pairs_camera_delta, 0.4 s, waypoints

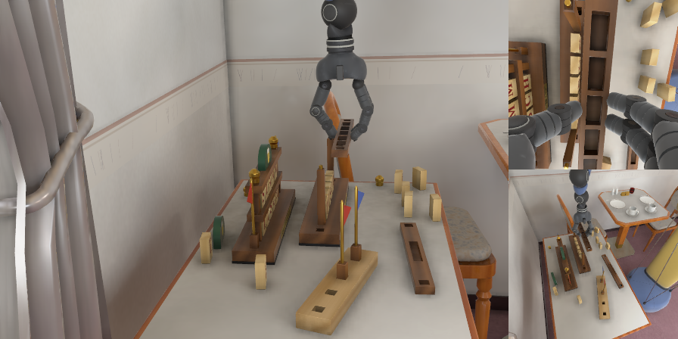R 203 -90 1407, 8 95 29, 98 -2 -21, 27, tips 0 -25 176, 15 25 178, -15 25 178. Base. Camera 541, -5 -95 -29

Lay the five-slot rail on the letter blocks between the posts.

position x=-4 y=+7 z=+4 rotation rx=+0.2 ry=+0.0 rz=+0.0 grip=-15 thumb thumb_x=+0 thumb_y=+28 thumb_z=-12 index index_x=+0 index_y=-22 index_z=-8 middle middle_x=+0 middle_y=-22 middle_z=-8
